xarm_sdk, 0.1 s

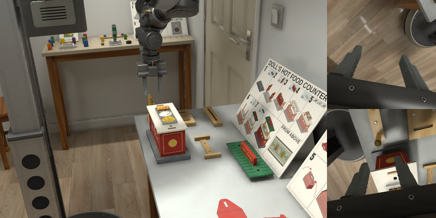R 361 17 169, 0 -1 -100, 100 -7 0, 45. L 417 329 241, 0 0 -100, -83 -56 0, 68. Base. Camera 92 -1252 691, 21 88 -42, 97 -25 -4
right.set_servo_cartesian([361.3, 16.8, 169.1, -179.9, 0.6, 86.0])
right.set_gripper_position(348)
left.set_servo_cartesian([417.5, 329.5, 240.9, 179.9, 0.1, -55.7])
left.set_gripper_position(525)
base.move(0.0, 0.0, 0.0)

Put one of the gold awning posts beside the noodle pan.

right.set_servo_cartesian([360.1, 38.2, 152.1, -180.0, 0.4, 86.0])
left.set_servo_cartesian([417.4, 329.2, 241.0, 179.9, 0.1, -55.7])
